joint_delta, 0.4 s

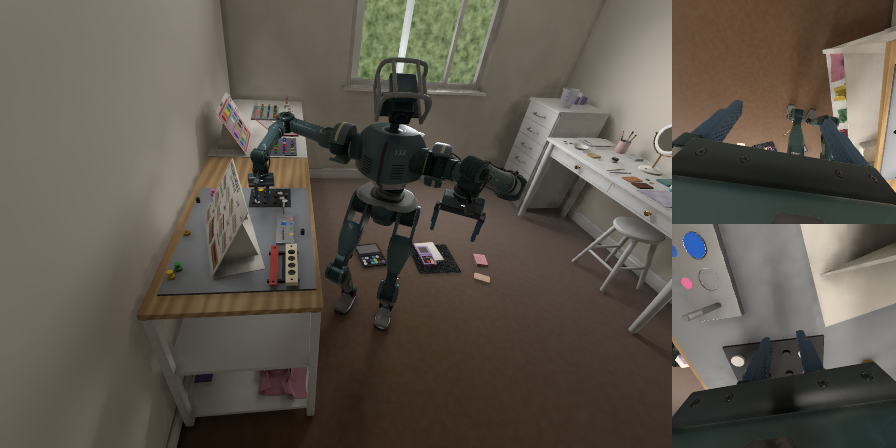R joints 79 105 -89 116 -92 81 -24, 283 -492 77, -1 0 -100, 58 -81 -1, 34. L joints 109 52 -81 83 100 -115 34, 478 327 319, 0 0 -100, 0 -100 0, 110. Torso joints 330. Base. Camera 1379 285 906, -76 -28 -59, -40 92 7

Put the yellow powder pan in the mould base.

R487634481477520466308500 L499500500501500500500500 B500500500
